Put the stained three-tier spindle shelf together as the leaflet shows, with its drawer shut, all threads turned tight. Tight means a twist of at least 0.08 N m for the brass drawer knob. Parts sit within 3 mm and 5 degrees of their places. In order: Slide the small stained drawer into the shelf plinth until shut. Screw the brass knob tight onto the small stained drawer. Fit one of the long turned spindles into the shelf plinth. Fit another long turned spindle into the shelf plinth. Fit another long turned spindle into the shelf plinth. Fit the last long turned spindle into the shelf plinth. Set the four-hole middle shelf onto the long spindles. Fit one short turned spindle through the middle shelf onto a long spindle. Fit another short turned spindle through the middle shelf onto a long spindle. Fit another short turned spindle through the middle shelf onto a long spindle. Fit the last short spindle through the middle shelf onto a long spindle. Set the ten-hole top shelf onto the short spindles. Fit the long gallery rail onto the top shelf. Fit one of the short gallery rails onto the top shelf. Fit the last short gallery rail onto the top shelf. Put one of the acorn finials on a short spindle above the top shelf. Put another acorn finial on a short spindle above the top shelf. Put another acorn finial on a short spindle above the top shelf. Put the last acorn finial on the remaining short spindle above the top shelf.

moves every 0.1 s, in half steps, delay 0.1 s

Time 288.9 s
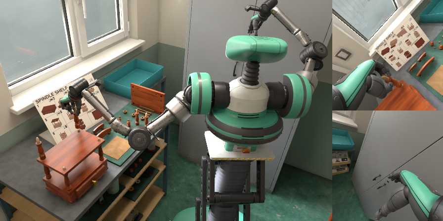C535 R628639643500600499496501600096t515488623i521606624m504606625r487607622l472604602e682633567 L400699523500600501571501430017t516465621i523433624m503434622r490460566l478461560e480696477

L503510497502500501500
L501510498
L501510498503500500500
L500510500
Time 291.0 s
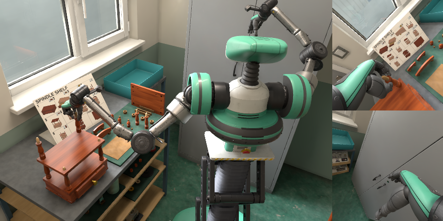C535 R628639643500600499496501600096t515488623i521606624m504606625r487607622l472604602e682633567 L400705522500600503571502430017t516465621i523433624m503434622r490460566l478461560e483699475

Li500499500
L500496500t500501500i500498500m500498500
Lt500502500i500498500m500498500
L500496500i500498500m500498500
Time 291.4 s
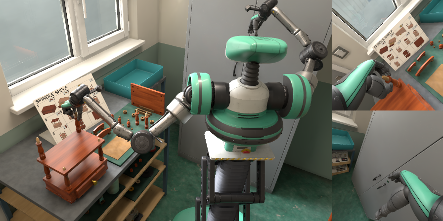C535 R628639643500600499496501600096t515488623i521606624m504606625r487607622l472604602e682633567 L400705522500600503571502430020t516467622i523431625m503433622r490460566l478461560e482699475

L500496500t500506501m500498501
L500488500t500508502m502498502
L500478500t499508502i500499500m502498502
L502458501t499506502i500498501m502498502
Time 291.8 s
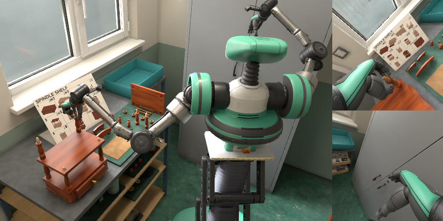C535 R628639643500600499496501600096t515488623i521606624m504606625r487607622l472604602e682633567 L400704522500600503571502430028t516472623i523429625m504430623r490460566l478461560e482699475

L503442503
L511440512m501499501
L518452525500502500500t500501500
L532480543499506502500
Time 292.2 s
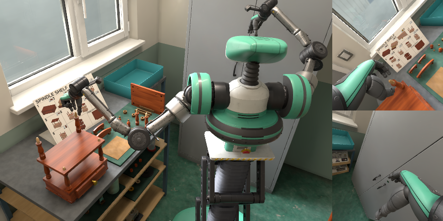C535 R628639643500600499496501600096t515488623i521606624m504606625r487607622l472604602e682633567 L402692524500600503571502430036t515478625i523427626m506428625r490460566l478461560e478694477

L545506559500508500500
L553528571500508500500
L557538579500510500500
L562544583498510499500
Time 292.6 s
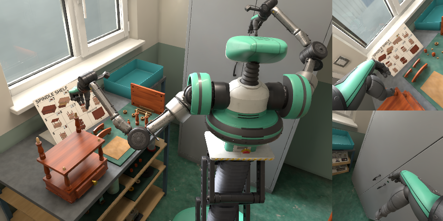C535 R628639643500600499496501600096t515488623i521606624m504606625r487607622l472604602e682633567 L411694536499600502567502426037t515479624i523427626m506428625r490460566l478461560e480698478

L562544583500510497500e513516500
L560544582501510498500
L560544582500510500500
L562544583500510500500
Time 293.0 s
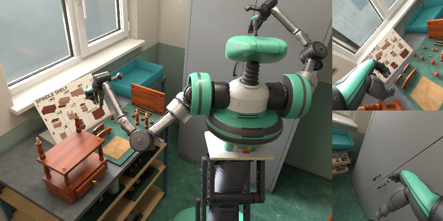C535 R628639643500600499496501600096t515488623i521606624m504606625r487607622l472604602e682633567 L424703553500600501562501422037t515479624i523427626m506428625r490460566l478461560e483702479

L562544583500510500500
L560542582501510498500
L560542582501510498500
L560542582500510500500
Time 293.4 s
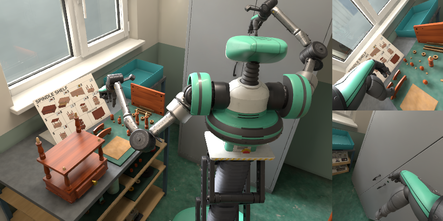C535 R628639643500600499496501600096t515488623i521606624m504606625r487607622l472604602e682633567 L435712568500600501557501418037t515479624i523427626m506428625r490460566l478461560e482703481

L560544582500510500500
L560544582500510500500e483492527
L560544582502510501500
L558546578502508501500
